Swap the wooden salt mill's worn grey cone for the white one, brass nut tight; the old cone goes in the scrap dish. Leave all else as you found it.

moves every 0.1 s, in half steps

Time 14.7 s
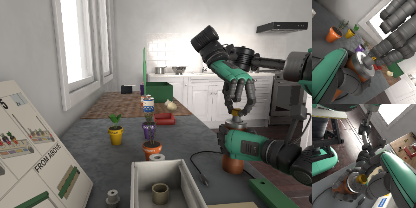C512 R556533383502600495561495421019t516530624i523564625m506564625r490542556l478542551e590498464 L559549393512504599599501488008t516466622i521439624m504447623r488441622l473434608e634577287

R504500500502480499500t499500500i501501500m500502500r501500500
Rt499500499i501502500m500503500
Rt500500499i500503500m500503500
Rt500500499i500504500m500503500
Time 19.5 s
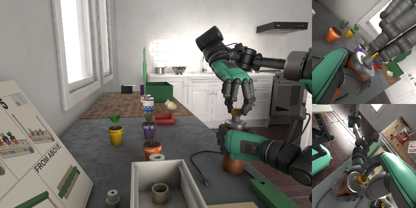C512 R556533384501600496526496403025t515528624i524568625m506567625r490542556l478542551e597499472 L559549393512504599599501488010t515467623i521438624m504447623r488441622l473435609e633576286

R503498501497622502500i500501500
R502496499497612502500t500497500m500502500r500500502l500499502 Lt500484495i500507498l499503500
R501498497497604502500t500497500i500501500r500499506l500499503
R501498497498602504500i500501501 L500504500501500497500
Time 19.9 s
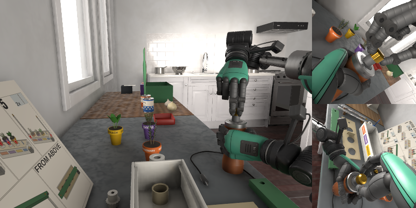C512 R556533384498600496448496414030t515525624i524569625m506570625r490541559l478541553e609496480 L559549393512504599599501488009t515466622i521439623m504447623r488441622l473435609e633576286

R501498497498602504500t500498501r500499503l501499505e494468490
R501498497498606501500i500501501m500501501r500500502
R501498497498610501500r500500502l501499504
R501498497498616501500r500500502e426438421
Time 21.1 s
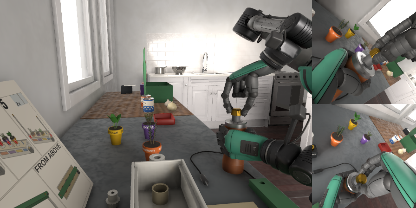C512 R557533383496600503432495574021t515530625i524565626m506566626r490541565l479539559e589469445 L559549393512504599599500488009t515466622i521439623m504447623r488441622l473435609e633576287

R502498499502474499500i499491498m499492497e518488517 L500504500
R501498502502426499500t501514496m500492497r500500497l501501497
R500498504502388499500t500514496i499491498r500500497e555528607
R500498507502374499500l500500498
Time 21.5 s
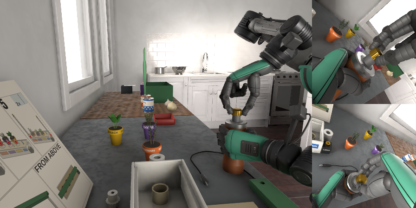C512 R557533383496600502412496548019t516531624i524564626m506565626r490541562l479540556e595470456 L559549393512504599599500488009t515466622i521439623m504447623r488441622l473435609e633576287

R499498505503376501500r500500497l500500498
R499498503503382501500e569578599
R499498503503388501500r500501497l500501498
R498500504500394500500
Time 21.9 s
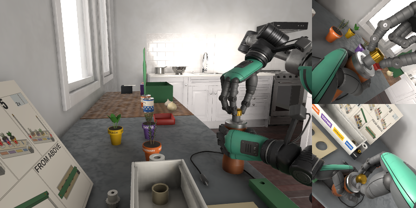C512 R557533384496600499410496456019t516531624i525564626m506565626r490541558l479540553e608485476 L559549393512504599599500488009t515466622i521439623m504447623r488441622l473435609e633577287

R498500504500398500500
R497500502500400500500r499501499l500501498
R497500502499402498500
R497498502499400498500e460538484 Le502500499
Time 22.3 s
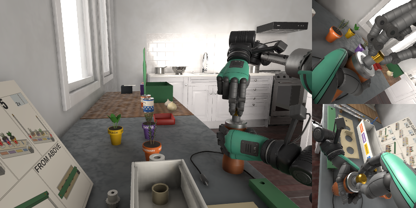C512 R557533384498600496459496409019t516531624i525564626m506565626r490542557l478542551e609492479 L559549393512504599599500488009t515466622i521439623m504447623r488441622l473435609e633577287

R497500502499390498500t499514495r500501499
R497500502501378497500
R497498499501374497500
R497498499499382498500t500511497i499494498m500494498e416504420 Lt501485496i500505499l500504499
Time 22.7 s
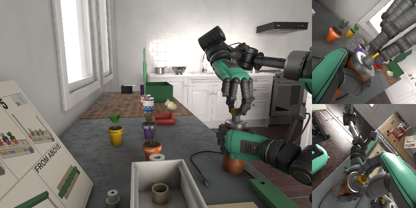C512 R556533384501600496529496404019t514531624i524564626m506565626r490543556l478542551e595498469 L559549393512505599599500488009t515466622i521439623m504447623r488441622l473435609e634577287

R498498501500424500500t501504499i500498499m500498499
R499498503501478502500t501500500i500501500m500501500
R501498502501544502500t501499500i500502500m500501500
R503500501500596500500t500499500i500502500m500502500e565494566
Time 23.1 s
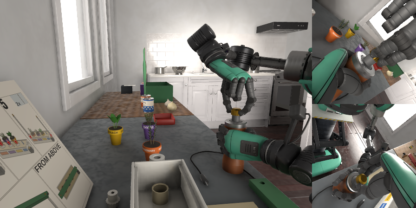C512 R556533384503600496558495419022t515529624i525565626m506567626r490543556l478542551e590498465 L559549393512504599599500488009t516467622i521439624m504447623r488441622l473436608e633577287

R503500501498622501500t500498500i500503500m500502500
R503498501498626501500t500495500i500506500m500505500r500499502l500499501
R503500498497618502500t500494500i499505500m500505499l501497503
R501498497498610504500m500502499r500498506l500499504e555486530 L500504500
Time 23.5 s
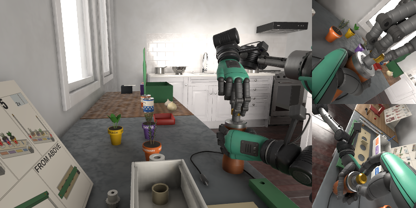C512 R556533384499600496477496403032t515524624i525571626m506571626r490542557l478540552e606497478 L559549393512504599599500488009t516467622i521439624m504447623r488441622l473436608e633576287

R501498497498604504500r500499504l500499503
R501496497497602502500l500500506
R501498497497602502500i500499500r500500502l501499504
R501498497497606502500r500500502l501500504e465452465
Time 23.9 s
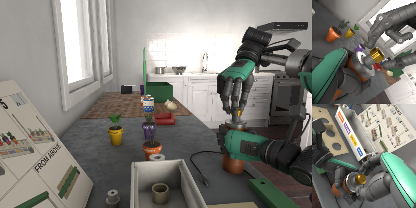C512 R557533384497600497418496442034t515522624i524571626m506571625r490541562l478539558e609492479 L559549393512504599599500488009t516467622i521439624m504447623r488441622l473436608e633576287

R502498496498612501500r500500502
R501498495498618501500r500500502
R501500495498622501500t500501500i500497500m500499500r500500503e418432388
R500500496500626500500t500507500i500494500m500493500e432424375
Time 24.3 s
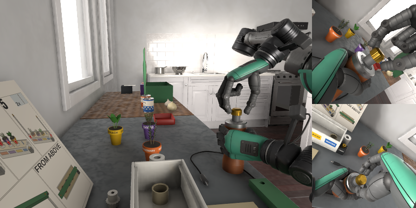C512 R557533384496600499402496521033t515523624i524570626m506571625r490541565l479539560e595480463 L559549393512504599599500488009t516467622i521439624m504447623r488441622l473436608e633576287

R502500496502622499500t500512500i500494500m500488500e462406364
R503498498503586501500i500493500m500490500e490422399
R502498499503540501500t500504500i500498499m500500499
Rt501503499i499496499m500497498
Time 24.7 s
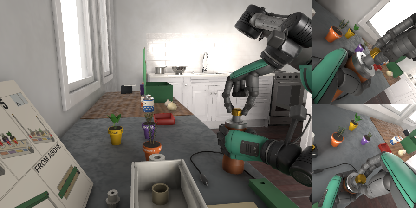C512 R557532383496600503431495573021t514530625i524565626m506565627r490541566l479539560e591466444 L559549393512504599599500488009t516467622i521439624m504447623r488441622l474436608e633576287

Rt502508497i498494498m500494497r500500497l500500498
R500500500502496499500t502509497i499493498
R500500500502464499500r500500497l501500497
R501498502502424499500r500500497e533514574
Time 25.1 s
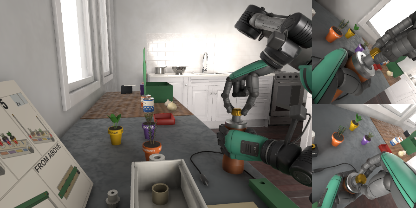C512 R557533383496600504426495567020t515530624i524564626m506564625r490541563l479539557e591467446 L559549393512504599599500488009t516467622i521439624m504447623r488441622l474436608e634576287

R500498504500398500500r500500497l501501498
R500498504500390500500r500500497l500500498
R499498503502390499500t500511497i498493498r500500497l500500498e562568610 Ll498502500
R498498501503390501500t501513496i498492498m500494498l500500498
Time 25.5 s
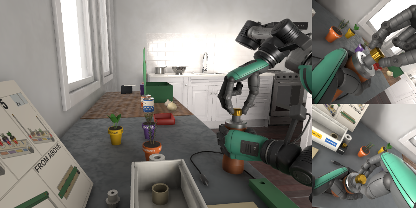C512 R557533384496600500400496498020t515530624i524564626m506564625r490540560l479540555e602477467 L559549393512504599599500488009t516467622i521439624m504447623r488441622l473436608e634576287

R498498501502392499500r500501497l500501498
R499500503502396499500l500501498e546560554
R497500502499400498500m500493497l500501498
R498500501499402498500r499501499
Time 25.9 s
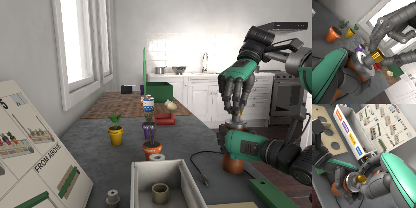C512 R557533384496600498428496431019t515530624i524565626m506564625r490541557l478541552e611489479 L559549393512504599599501488009t516467622i521439624m504447623r488441622l473436608e634576287

R498500501499402498500
R498500501501398497500
R498500501501394497500t500513496r500501499l500501499
R497500499499390498500
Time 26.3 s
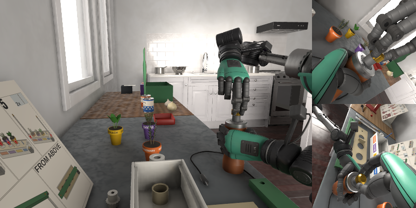C512 R556533384499600496490496401019t515530624i524564626m506564625r490542556l478541551e605493477 L559549393512504599599501488009t516467622i521439624m504447623r488441622l473436608e634576287

R497500499499388498500
R498500501500388500500
R500498500500402500500t501509498i499495499m500496499e434500433
R500498500502442499500t501502500i500499500m500499500
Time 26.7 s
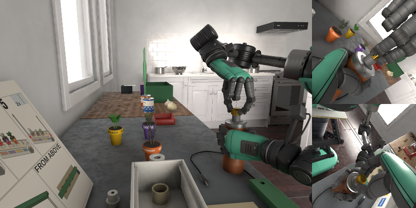C512 R556533384503600495561495421019t514530624i524564626m506564625r490543556l478542551e590495464 L559549393512504599599500488009t516467622i521439624m504447623r488441622l473436608e634576287

R500498500503494501500t500499500i500501500m500501500
R501500502501558502500t500499500i500502500m500502500
R502500503499602503500t500499500i500502500m500502500e570494570
R502500503498624501500t501498500i500503500m500503500
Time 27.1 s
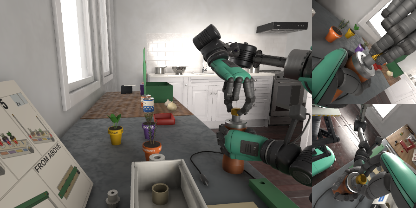C512 R556533384501600496537496407024t514528624i524566626m507567626r490543556l478542551e596495470 L559549393512504599599500488009t516467622i521439624m504447623r488441622l473436608e633577287

R503498501498624501500t501495500i500506500m500505500r500499502l500499501
R502498499497616502500i500504500r500497503l501497503e568492543
R501498497498604504500m500502500r500498506l501497505
R502498496498598504500r500499504
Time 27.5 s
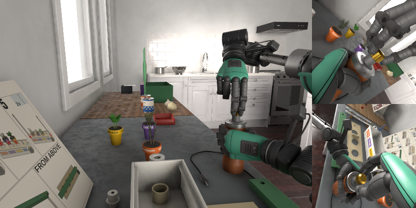C512 R556532384498600497458496409033t515523624i524571626m507571626r490540559l478539554e609493479 L559549393512504599599500488009t516467622i521439624m504447623r488441622l473436608e633576287

R501498497497598502500r500500503l500500505e510472497 Lt499484496l500503500
R501498497497600502500r500500502
R501498497497602502500r500500502
R501498497498606501500r500500502l501500502e449440442
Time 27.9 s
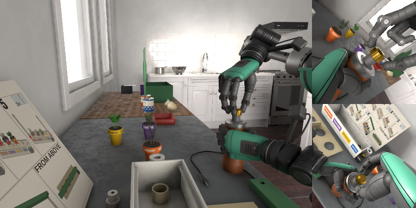C512 R557532384496600497414495450033t515523624i524571626m507571626r490540563l478539558e608486476 L559549393512504599599500488010t516467623i521439624m504447623r488441622l473435608e633576287

R500498496498614501500r500500502
R500500496498622501500t500501500i500497500m500498500r500500502e429418386
R501500495500626500500t500507500i500493500m500493500r500500502
R502500496502624499500t500511500m500489500e447434366
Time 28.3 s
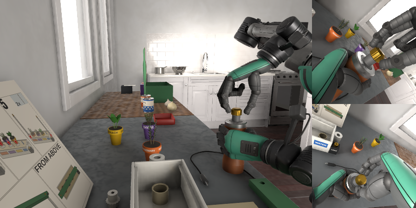C512 R557532384495600501408496540029t515525624i524568626m507569626r490540565l479539560e595472456 L559549393512504599599500488010t516467623i521439624m504447623r488441622l473435608e633577287

R503500498502590499500t500507500i500493500m500494500e473450402
R503500501503544501500t500501500i499498499m500500499
Rt500504498i499495498m499495497r500500499l500500499
Rt501510497i499493498m499492497r500500497l500500497
